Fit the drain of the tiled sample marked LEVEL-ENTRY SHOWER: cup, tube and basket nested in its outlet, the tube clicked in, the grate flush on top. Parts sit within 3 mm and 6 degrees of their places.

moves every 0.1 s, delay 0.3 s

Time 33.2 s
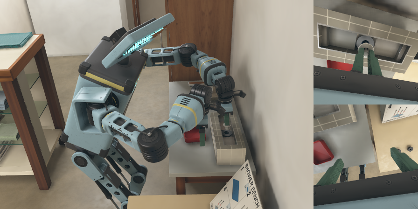C532 R534725533500600500496500400109e485687476 L570741574508600499497499400011e531677643

L499508500500500502500
L500509500500500504500
L501512500500500506500
L501512500500500505500
L501512500500500504500
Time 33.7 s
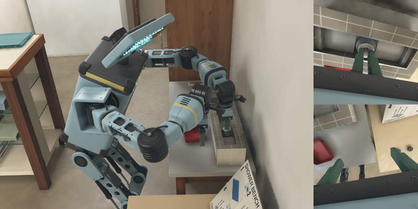C532 R534725533500600500496500400109e485687476 L570747574506600499497499400011e531681643

L502511502
hold
hold
L501503501
L501494501
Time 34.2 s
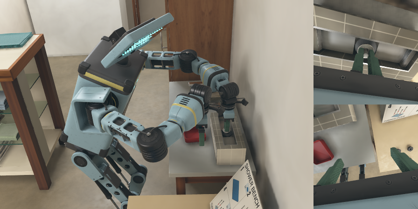C532 R533725533500600500496500400109e485687476 L570749574499600499496499400011e531685640

L501483501
L501474500500500498500
L499476500500500494500
L499482500500500491500e500479509
L499491500501500493500e499486506
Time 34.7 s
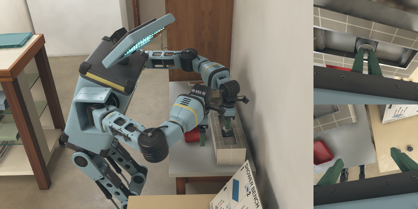C532 R534725533500600500496500400109e485687476 L571745574499600499496499400011e531683640

L500497500e499494501
L500501500500500500500
hold
L500501500
L500509500500500502500
